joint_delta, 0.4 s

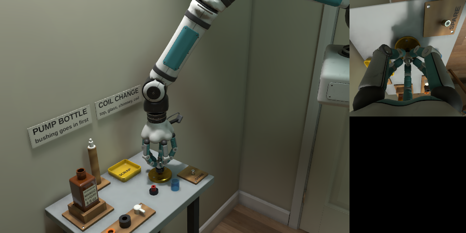R joints -22 64 83 1 33 -84, 604 222 62, 0 0 -100, -27 96 0, 25, tips 0 -22 145, 19 -6 145, 12 16 145, -12 17 145, -19 -6 145. Torso joints 845. Camera 169 1004 641, 39 -82 -43, -91 -42 -3

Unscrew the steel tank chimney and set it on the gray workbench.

R499506497495495881505t500498501i503499502m502503502r498503502l497499501
